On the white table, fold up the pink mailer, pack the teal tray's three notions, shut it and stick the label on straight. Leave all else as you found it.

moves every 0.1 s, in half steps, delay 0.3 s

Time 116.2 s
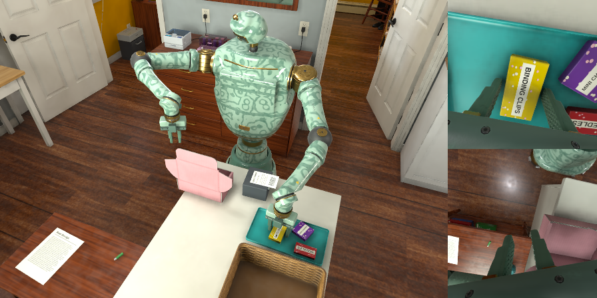C541 R443733525500600500600500503027e404662584 L553773429500600500588500453059e593698486

L500498500500500500497
hold
L499500501500500500497
hold
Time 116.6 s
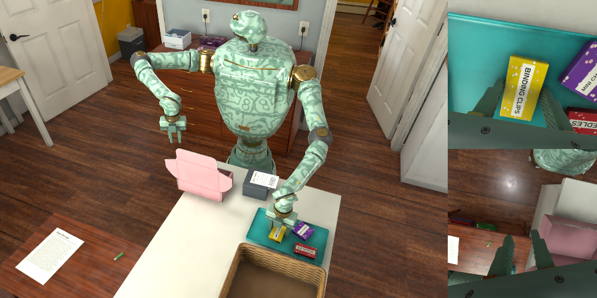C541 R443733525500600500600500503027e404662584 L553773430500600500588500453053e593698486

L501500501499500501497
L501498501
L501500501500500500497
hold
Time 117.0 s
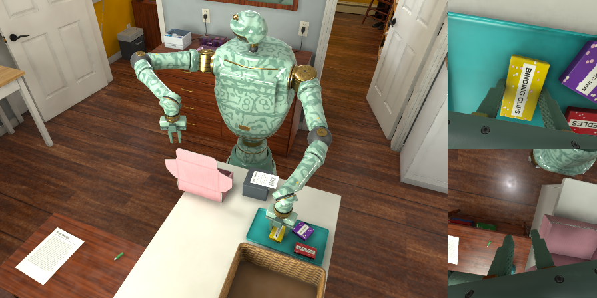C541 R443733525500600500600500503027e404662584 L553773430500600500588500453050e593698486

hold
L499464501
L493428504500498500500e524458490
L472408514500496500500
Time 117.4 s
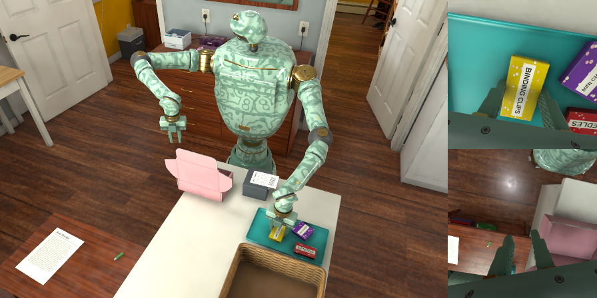C541 R443733525500600500600500503027e404662584 L553773430500600500588500453049e593698486

L446412534500494500500
L429424556500494500500
L427440577500492500500
L450462603500492500500
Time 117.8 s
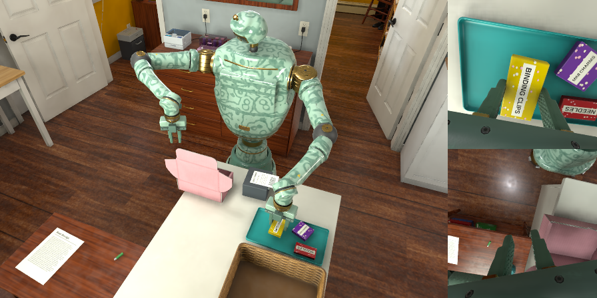C541 R443733525500600500600500503027e404662584 L551762431500600500589500454049e597691485

L476480621
L491492633503496500500
L488498636503496500500
L462498627
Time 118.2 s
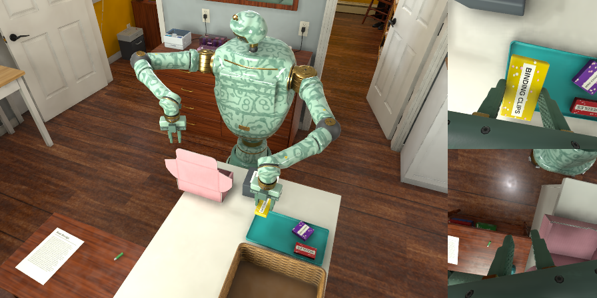C541 R443733525500600500600500503027e404662584 L537749446500600499591500459049e599684484

L431498610503498500500
L400496587
L382498568
L375496556
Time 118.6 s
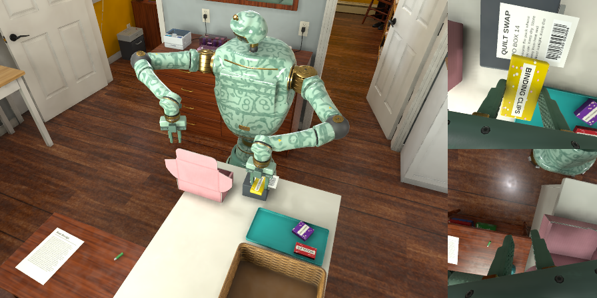C541 R443733525500600500600500503027e404662584 L534748473500600499592500461049e604682485

L374496551
L372496550499498501500
L372496550
L374496549
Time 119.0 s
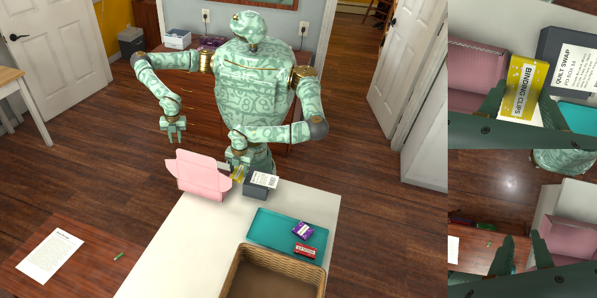C541 R443733525500600500600500503027e404662584 L511748488501600500592500462049e582682483

L378496547
L396496540
L422496532
L456498518
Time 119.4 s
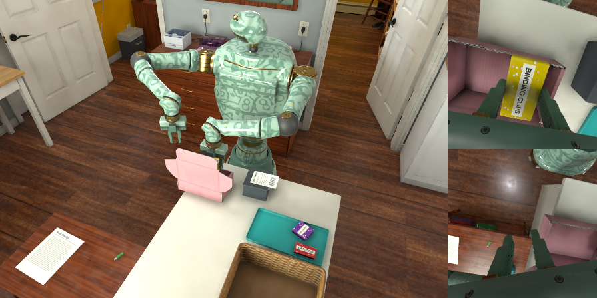C541 R443733525500600500600500503027e404662584 L485747498501600500593499463049e555681490

hold
hold
hold
L493520476
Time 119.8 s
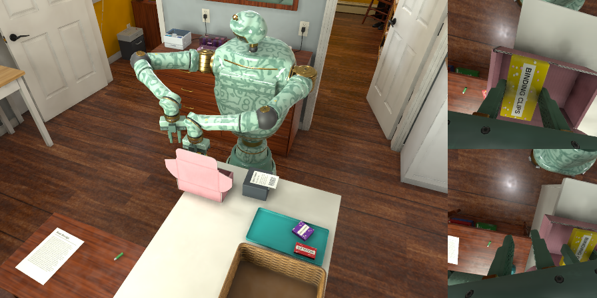C541 R443733525500600500600500503027e404662584 L468747506501600500593499463049e539682500

L485546456
L486574460
L492588477
L496584490
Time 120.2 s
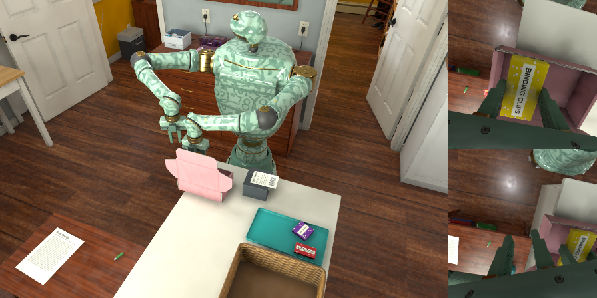C541 R443733525500600500600500503027e404662584 L467748504500600500593500463049e539683500

L499570496
L500552500
L501538501
L501520501
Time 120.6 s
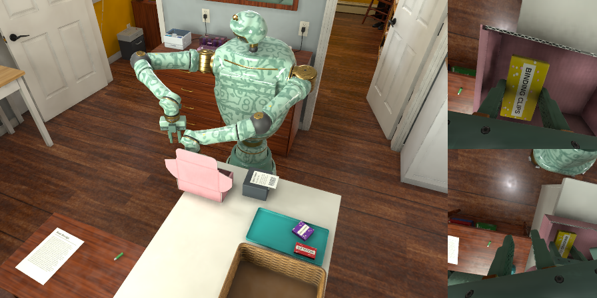C541 R443733525500600500600500503027e404662584 L465765498500600500593500463049e535694507

L500506500
L500500500
hold
L500500500501500501509
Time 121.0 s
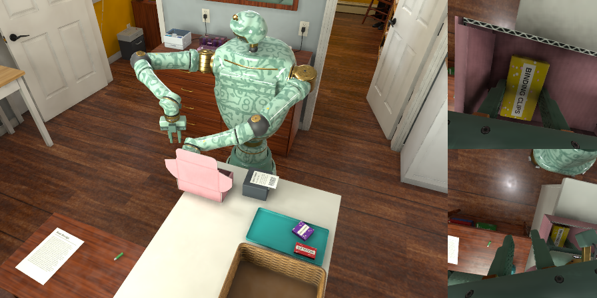C541 R443733525500600500600500503027e404662584 L465773498500600500593500463049e534699510

hold
L501492501
L504456507
L506416511
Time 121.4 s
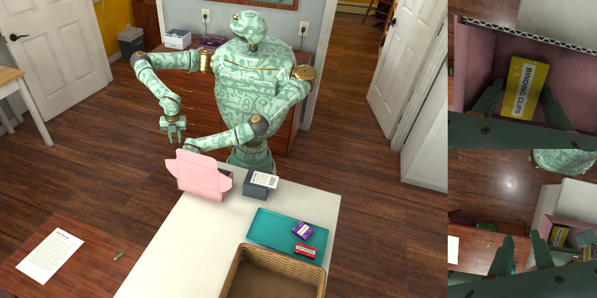C541 R443733525500600500600500503027e404662584 L465773497500600500593500463058e534699510

L510392513
L518390510499500499532
L542412497500502497500e543440455
L571438484501504499500
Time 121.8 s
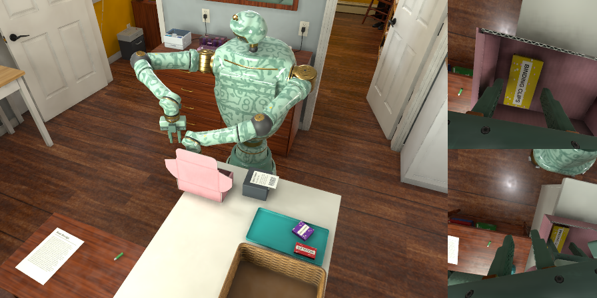C541 R443733525500600500600500503027e404662584 L466762499499600500593501463058e536694506

L599454470501504499500
L616458461501504499500
L623458457501506499500
L625458458501506499500
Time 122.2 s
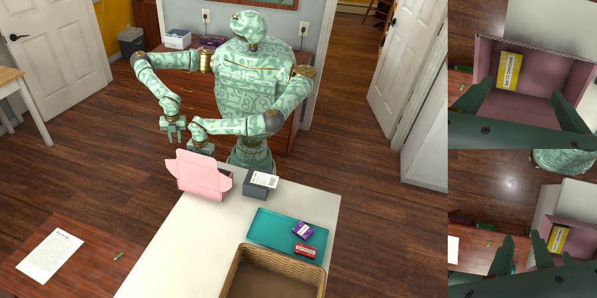C541 R443733525500600500600500503027e404662584 L476746497499600500592501461090e546683496

L626458460501506499500
L626458457501506499500
L626460457500506497500
L625460456500506497500
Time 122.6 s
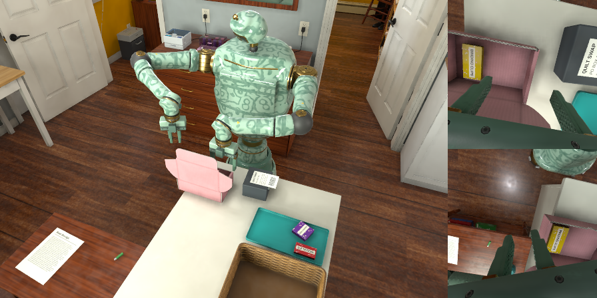C541 R443733525500600500600500503027e404662584 L501737488499600500591501458090e570677485

L622464450501508499500e616490515
L619468441501510499500e606500522
L615478429501512499500
L608486416500516497500
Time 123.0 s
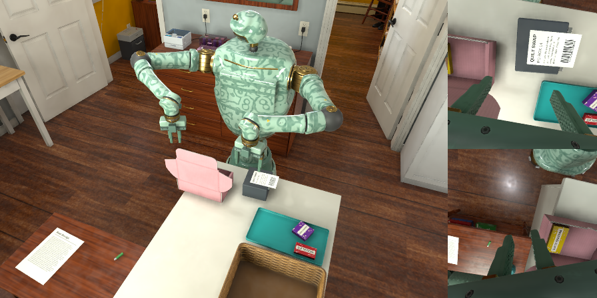C541 R443733525500600500600500503027e404662584 L526729479499600499589501454090e596671483

L600492407500518497500
L595496403499518499500
L594502402500518500500
L591512405500518500500
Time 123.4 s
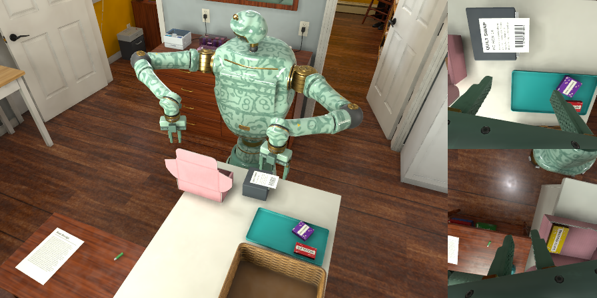C541 R443733525500600500600500503027e404662584 L549725463499600500583500445090e616672488

L580540419499516499500
L568570435499514499500
L554598455499510499500
L544610471
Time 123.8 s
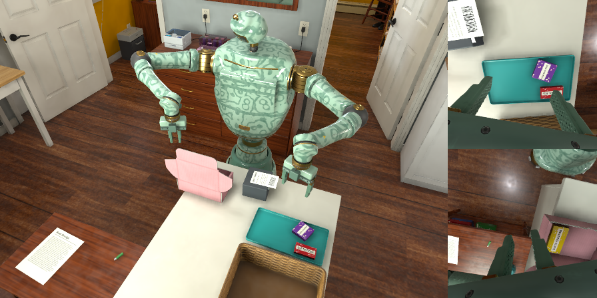C541 R443733525500600500600500503027e404662584 L568727443499600501576501435090e622675490

L533602482497504500500
L524580487
L513544493
L504514499
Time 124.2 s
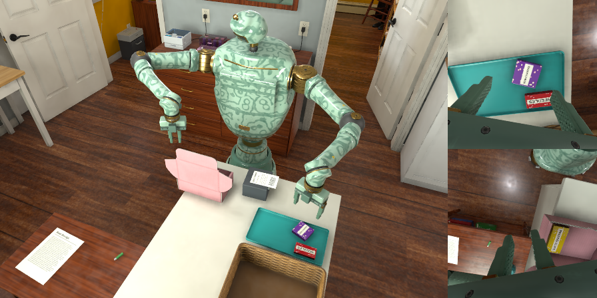C541 R443733525500600500600500503027e404662584 L579747434500600501572501430090e622684491

hold
hold
L492530491500500500497
L485560484
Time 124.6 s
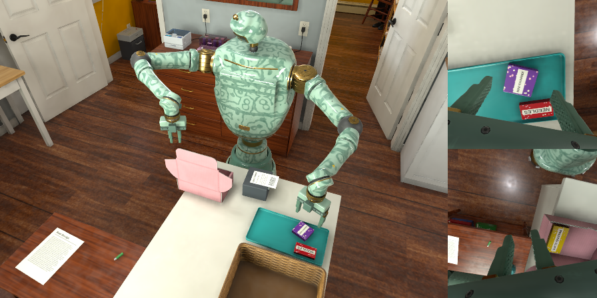C541 R443733525500600500600500503027e404662584 L581755433500600500571500429090e622689492

L482570484
L487560490500500500497
L494550497
L499540499497500500497
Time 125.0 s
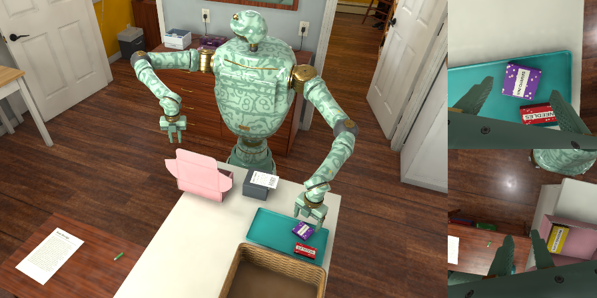C541 R443733525500600500600500503027e404662584 L579763431500600501571501429087e618692491

L500524500
L499508501500500500497
hold
L500498500500500500497
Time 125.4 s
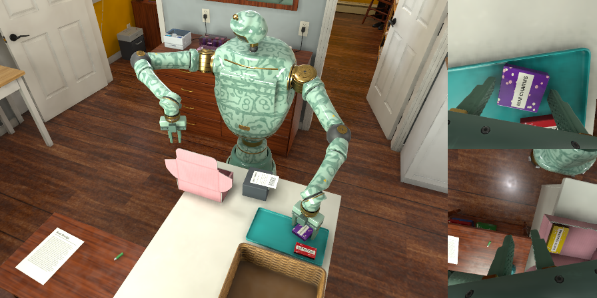C541 R443733525500600500600500503027e404662584 L578773430500600500571500429081e612697490

hold
L501500501500500500497
L501500501
L501498501500500500497
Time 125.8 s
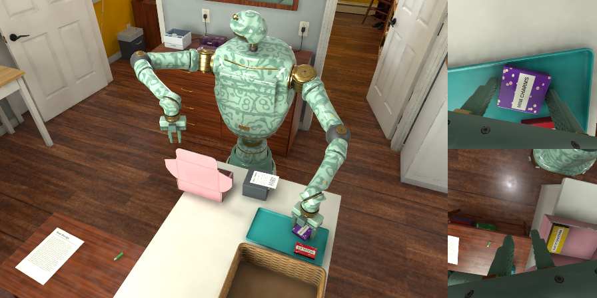C541 R443733525500600500600500503027e404662584 L578773430500600500571500429075e612698490

L500498500
L500498500500500500497
hold
L500500500500500500497
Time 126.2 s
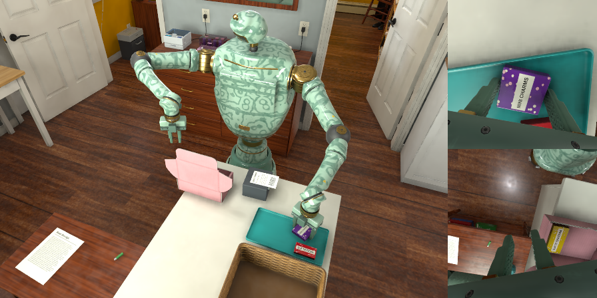C541 R443733525500600500600500503027e404662584 L578773430500600500571500429069e612698490

hold
L501500501500500500497
hold
L501500501500500500497
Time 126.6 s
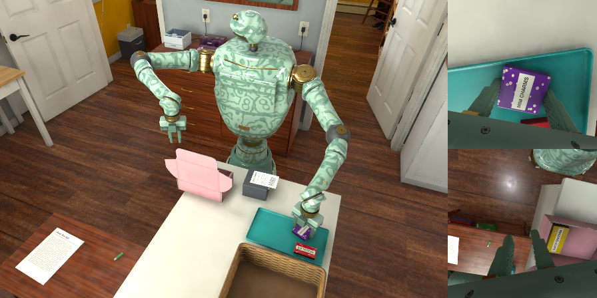C541 R443733525500600500600500503027e404662584 L578773430500600500571500429063e612698490

hold
L500500500500500500497
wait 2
L499464501
L493430507
L476418524500496500500
L456430544500492500500e525462500
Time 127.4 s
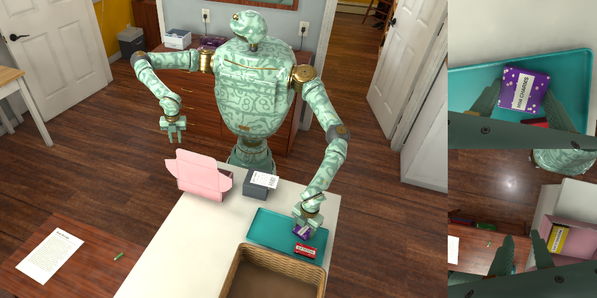C541 R443733525500600500600500503027e404662584 L578773430500600501571501429061e612698490

L432446565500490500500
L415458581500488500500
L405464588500486500500
L403464590501486499500
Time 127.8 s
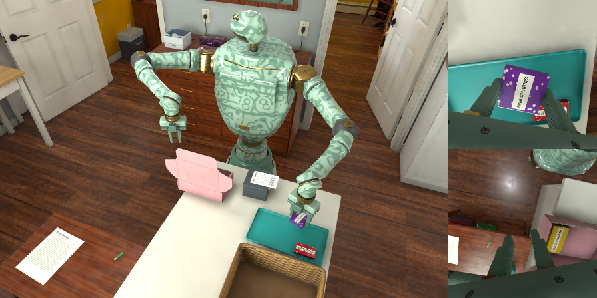C541 R443733525500600500600500503027e404662584 L571757436500600500573500432061e617691490

L402464591503486500500
L402464591501486501500
L402466591501486501500
L402468591501486501500
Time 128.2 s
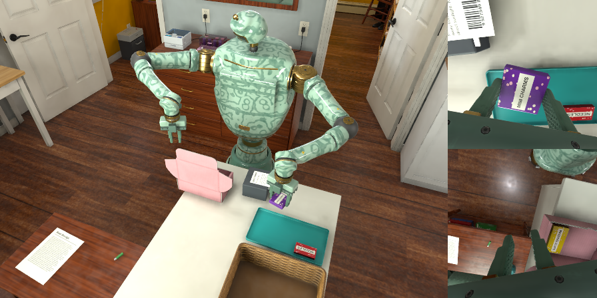C541 R443733525500600500600500503027e404662584 L552750454500600499579499439061e616687489

L398474587501486499500
L392482581500486500500
L386494576501486501500
L385506568501486501500
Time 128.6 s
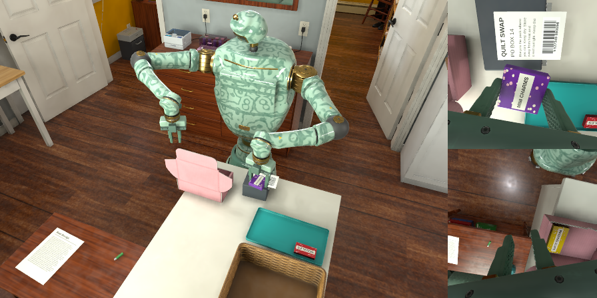C541 R443733525500600500600500503027e404662584 L532743472500600499585500448061e605683485

L384514559500488500500
L386520553500488500500
L404518545500490503500
L426514533500492503500
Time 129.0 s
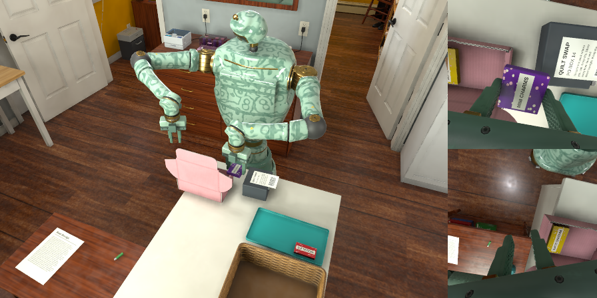C541 R443733525500600500600500503027e404662584 L505744489501600500591499458061e577681484

L459508518
hold
hold
hold
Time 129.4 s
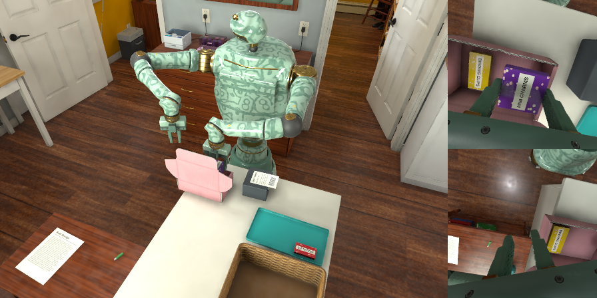C541 R443733525500600500600500503027e404662584 L490747496500600500593500463061e562682487

hold
L492522477500502500500
L483548457
L485574462500502500500
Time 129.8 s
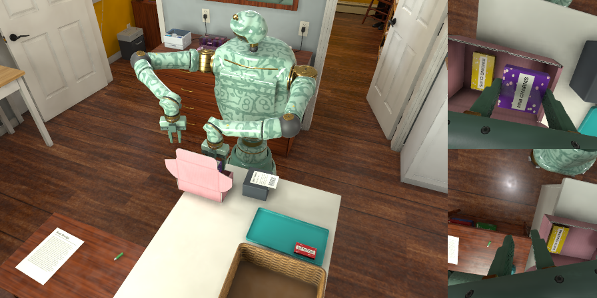C541 R443733525500600500600500503027e404662584 L489747497500600500593500463061e561683488

L490586479
L497584491
L500570497
L500552500
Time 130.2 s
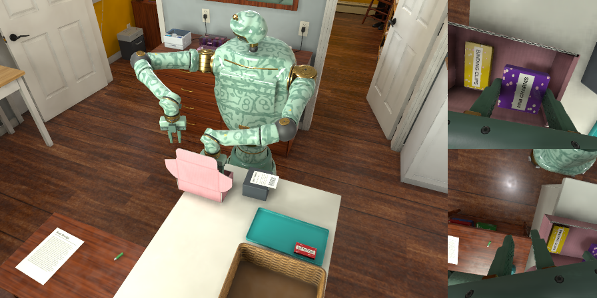C541 R443733525500600500600500503027e404662584 L486760490500600500592500462061e557692491

L499538501
L500520500
hold
hold
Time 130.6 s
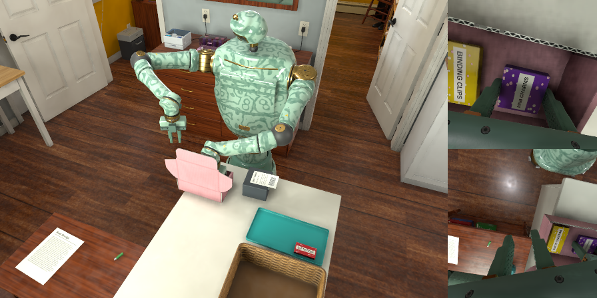C541 R443733525500600500600500503027e404662584 L486772489500600500592500462061e556698494

L500500500500500500511
hold
hold
hold
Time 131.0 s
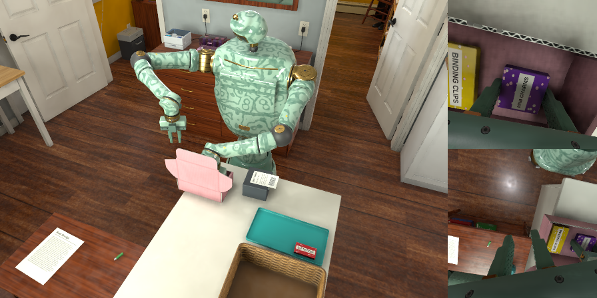C541 R443733525500600500600500503027e404662584 L486773489500600500592500462061e556700494

L501492501
L504456507
L506416511500500500538
L508384514
L514372514
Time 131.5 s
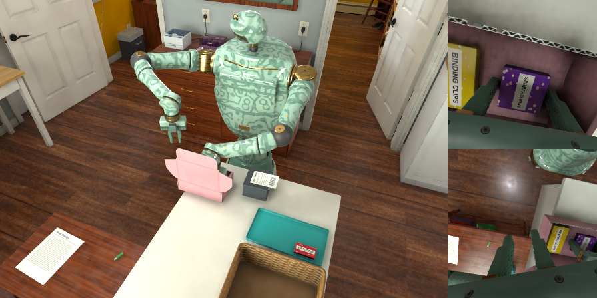C541 R443733525500600500600500503027e404662584 L486773489500600500592500462072e556699494

L525368509500500500500
L535370502497500500500
L542372497
L544374496499500499500
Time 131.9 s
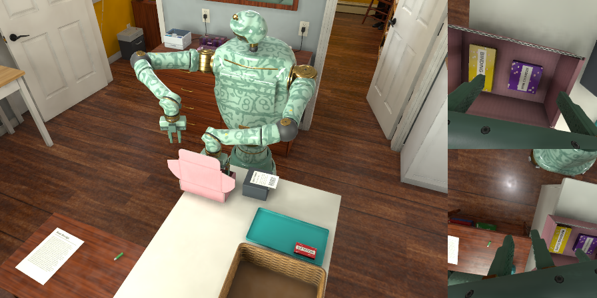C541 R443733525500600500600500503027e404662584 L488752492499600500592500462110e560687489

L547374493499500499500e548418495
L548376486497500500500e548420500
L550392465496500501500e555436502
L553412440494500503500e555454502
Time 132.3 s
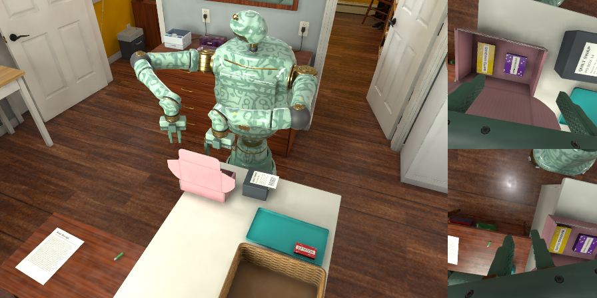C541 R443733525500600500600500503027e404662584 L496726491499600498592500462110e568669485

L552448410491500503500e554488498
L549478387489500503500
L546500376487500504500
L545508372487500504500
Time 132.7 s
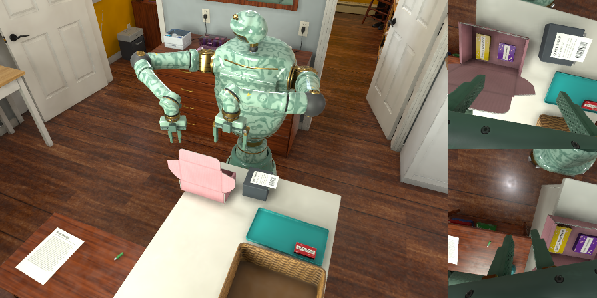C541 R443733525500600500600500503027e404662584 L506703484497600494592501461110e579656485

L548516374487498504500
L553522377487498504500
L563532387486500506500
L574544399486500506500
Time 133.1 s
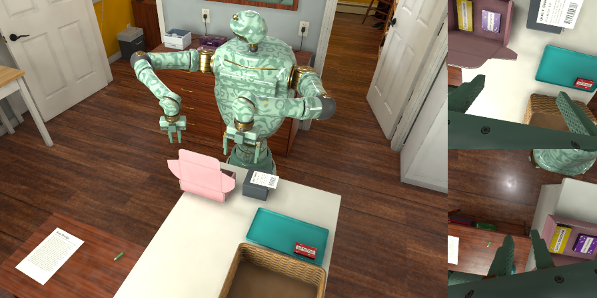C541 R443733525500600500600500503027e404662584 L515701459494599487592501461110e588660484

L585558416487500504500
L592566431489500503500
L597574447490500504500
L598578457490500504500
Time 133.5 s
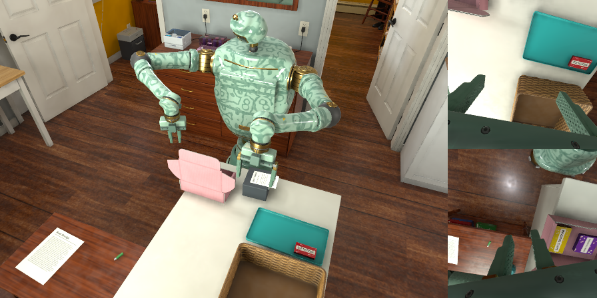C541 R443733525500600500600500503027e404662584 L528708435491597479592500462110e595668483

L599578461490498504500
L599578461490498504500
L596576461491500503500
L592572462491500503500
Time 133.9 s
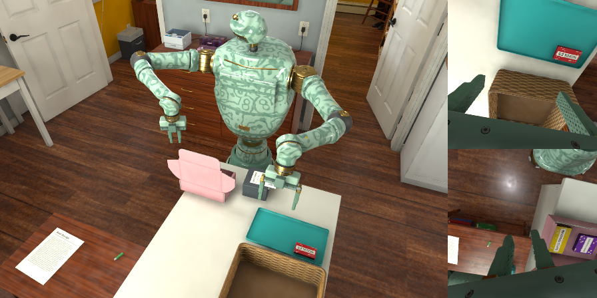C541 R443733525500600500600500503027e404662584 L548723423488595472592500462110e609679485

L579560469491500503500
L561548476
L533526488
hold
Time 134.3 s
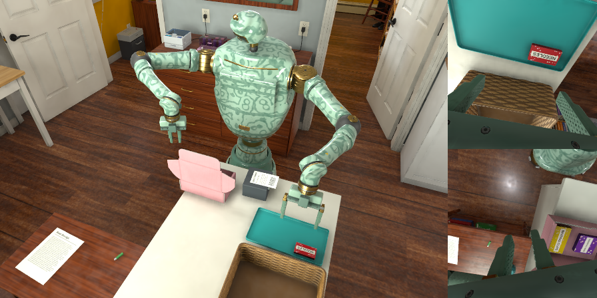C541 R443733525500600500600500503027e404662584 L568739414486593466592500462110e619687490

hold
hold
L501498501499500501500
hold
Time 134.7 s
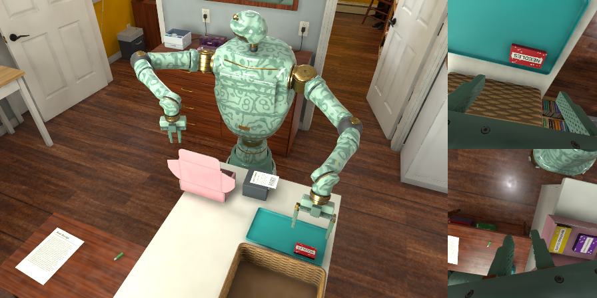C541 R443733525500600500600500503027e404662584 L576746411485592464592500462110e622690492

L503500500
L504500499
L507498499
hold
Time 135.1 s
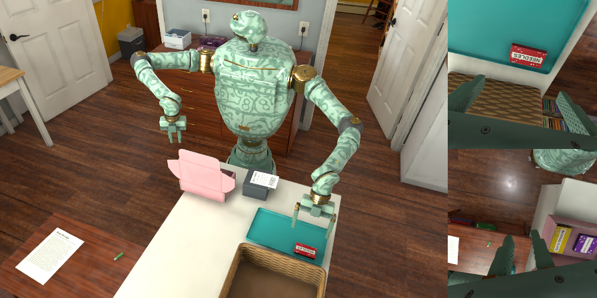C541 R443733525500600500600500503027e404662584 L576745411485592464592500462110e623690492

hold
hold
hold
hold
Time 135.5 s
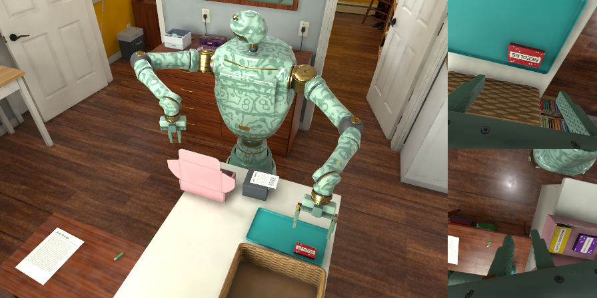C541 R443733525500600500600500503027e404662584 L577745411485592464592500462110e623690493

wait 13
L501530501500500500497
L501562501
L499586501500500500497
L500586500
L499574496500500500497
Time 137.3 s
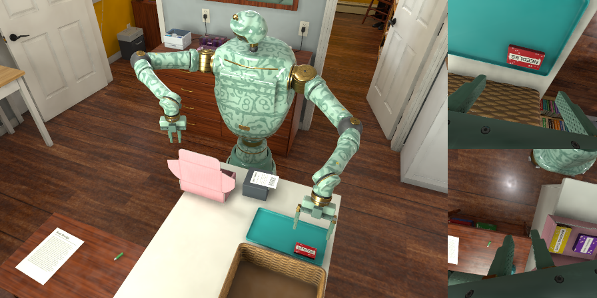C541 R443733525500600500600500503027e404662584 L577750411485592464592500462107e622690493

L497556491
L494542489500500500497
L496534490
L497518494499500499497
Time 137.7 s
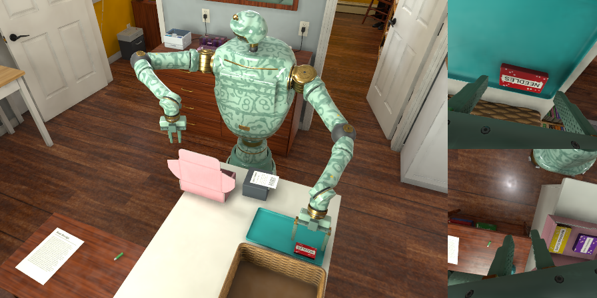C541 R443733525500600500600500503027e404662584 L577766410485592464592501462101e618698493

L499506499
hold
L500498500499500501497
hold
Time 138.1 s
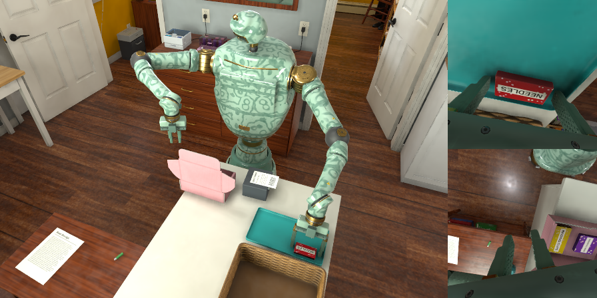C541 R443733525500600500600500503027e404662584 L576772408485592464592500462095e612702492

L501498501500500500497
hold
L500498500500500500497
hold
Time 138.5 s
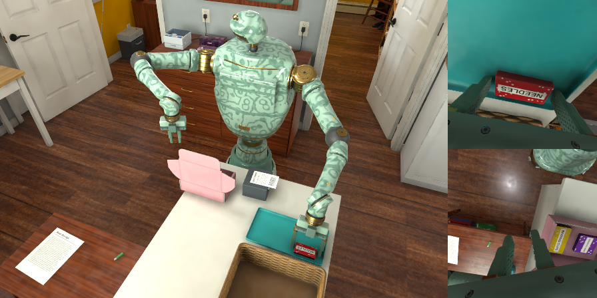C541 R443733525500600500600500503027e404662584 L576772408485592464592500462089e612702492

L500500500500500500497
hold
L501498501500500500497
hold
